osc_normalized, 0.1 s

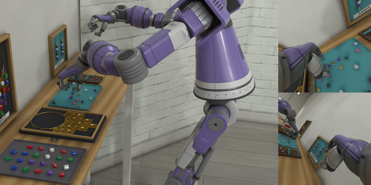R 614 -134 155, 26 62 -74, 30 68 67, 8, tips 17 31 106, 18 64 108, 6 43 74, -10 40 66. L 495 290 38, 0 0 -100, -96 -29 0, 8, tips 18 -30 107, 18 -64 108, 6 -43 74, -10 -40 66. Base. Camera -265 1495 729, 32 -84 -44, -93 -37 4

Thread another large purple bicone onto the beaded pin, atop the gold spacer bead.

[0.000, 0.000, 0.000, 0.000, 0.000, 0.000, 0.83, 0.000, 0.000, 0.000, 0.000, 0.000, 0.000, 0.000, 0.000, 0.000, 0.000, 0.000, 0.000, 0.000, 0.001, -0.056, 0.000, 0.000, 0.000, 0.83, 0.000, 0.000, 0.000, 0.000, 0.000, 0.000, 0.000, 0.000, 0.000, 0.000, 0.000, 0.000, 0.000, 0.000, 0.000]
